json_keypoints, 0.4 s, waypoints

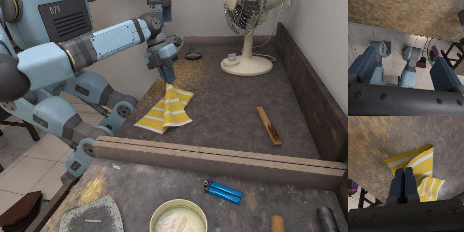R 627 -218 63, 30 -7 -95, 93 -21 30, 3. L 563 -32 211, 0 0 -100, 0 -100 0, 94. Camera 836 -865 357, -25 80 -55, 96 25 -8
{"right": {"points": [591.7, -210.1, 177.6, 616.5, -216.1, 59.7, 638.1, -220.9, 66.8]}, "left": {"points": [563.0, -32.4, 331.4, 562.9, -89.4, 211.4, 562.9, 24.6, 211.4]}}

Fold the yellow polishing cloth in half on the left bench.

{"right": {"points": [585.9, -209.5, 149.5, 613.3, -215.7, 32.1, 637.3, -221.1, 40.9]}, "left": {"points": [563.4, -32.4, 331.0, 563.3, -89.4, 211.0, 563.3, 24.6, 211.0]}}
